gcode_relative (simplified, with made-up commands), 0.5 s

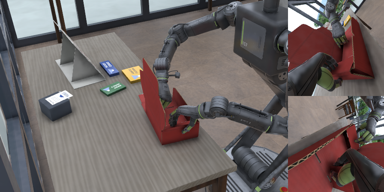R 524 -93 19, 49 1 -87, -9 100 -4, 0, tips 19 31 121, 21 45 124, 5 39 121, -12 47 122, -28 88 110. L 521 123 73, 43 -14 -89, -29 91 -29, 37, tips 15 -21 124, 21 -75 125, 4 -72 125, -13 -70 122, -27 -72 109. Base. Camera 1037 1165 975, -28 -80 -54, -93 37 -7

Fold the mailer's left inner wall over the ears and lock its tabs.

T1 G91 G1 X-0.2 Y-0.5 Z-0.2
T2 G91 G1 X2.0 Y0.4 Z-8.5 A4.9 B1.7 C-5.8 S36.1
